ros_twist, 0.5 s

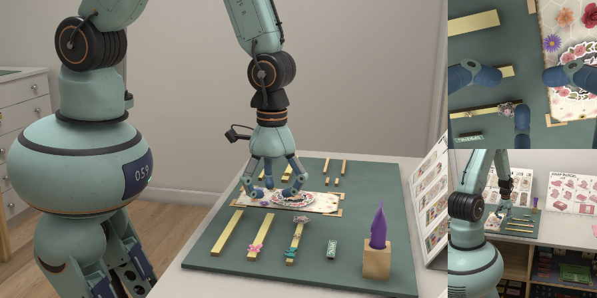R 410 -73 57, 0 0 -100, 66 75 1, 44, tips 0 -30 132, 26 15 133, -26 15 133. Base. Camera 588 -985 446, -28 91 -30, 96 28 -2

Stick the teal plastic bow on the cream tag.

twist: {linear: {x: 0.082, y: -0.203, z: 0.005}, angular: {x: -0.01, y: 0.00, z: 0.25}}
gripper: {position: 0.044}
thumb: {thumb_x: 0.000, thumb_y: 0.000, thumb_z: 0.000}
index: {index_x: 0.000, index_y: 0.000, index_z: 0.000}
middle: {middle_x: 0.000, middle_y: 0.000, middle_z: 0.000}
cmd_vel: {linear: {x: 0.000, y: 0.000}, angular: {z: 0.000}}
